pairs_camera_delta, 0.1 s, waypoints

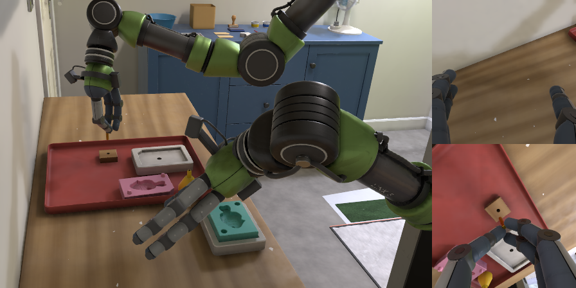R -242 -42 1070, 5 83 55, 25 -55 80, 0, tips 0 -6 145, 12 9 147, -12 6 146. L -70 100 624, -78 60 19, 9 -18 98, 126, tips 0 75 145, 12 -74 147, -12 -74 147. Base. Camera 532, 6 -90 -43

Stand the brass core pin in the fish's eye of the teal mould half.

R: position x=+0 y=-3 z=-2 rotation rx=+0.0 ry=+0.1 rz=-0.1 grip=+1 thumb thumb_x=+0 thumb_y=+2 thumb_z=-1 index index_x=+0 index_y=-4 index_z=-1 middle middle_x=+0 middle_y=-1 middle_z=+0 | L: position x=+0 y=+0 z=-1 | base forward=+0 left=+1 turn_left=+0.0
